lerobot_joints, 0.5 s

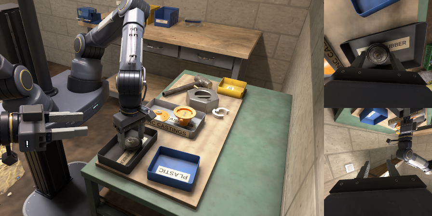R joints 61 14 23 106 64 72 53, 463 -316 1149, 63 75 -19, -77 64 0, 50. L joints -23 60 22 81 -40 62 43, 459 -92 930, 0 0 -100, -34 -94 0, 72. Torso joints 550. Base. Camera 821 -654 1501, -34 76 -55, 90 43 4
{"right_j1.pos": 61.1, "right_j2.pos": 13.6, "right_j3.pos": 22.6, "right_j4.pos": 105.5, "right_j5.pos": 64.2, "right_j6.pos": 71.5, "right_j7.pos": 52.7, "right_grip.pos": 45, "left_j1.pos": -23.0, "left_j2.pos": 59.7, "left_j3.pos": 21.9, "left_j4.pos": 80.6, "left_j5.pos": -40.2, "left_j6.pos": 62.1, "left_j7.pos": 42.5, "left_grip.pos": 65, "t1.pos": 549.9, "forward.pos": 0.0, "left.pos": 0.0, "turn_left.pos": 0.0}

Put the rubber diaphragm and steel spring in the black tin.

{"right_j1.pos": 61.1, "right_j2.pos": 13.6, "right_j3.pos": 22.6, "right_j4.pos": 105.6, "right_j5.pos": 64.2, "right_j6.pos": 71.5, "right_j7.pos": 52.7, "right_grip.pos": 45, "left_j1.pos": -22.9, "left_j2.pos": 61.2, "left_j3.pos": 21.0, "left_j4.pos": 80.9, "left_j5.pos": -40.9, "left_j6.pos": 60.2, "left_j7.pos": 43.0, "left_grip.pos": 79, "t1.pos": 550.0, "forward.pos": 0.0, "left.pos": 0.2, "turn_left.pos": 0.0}
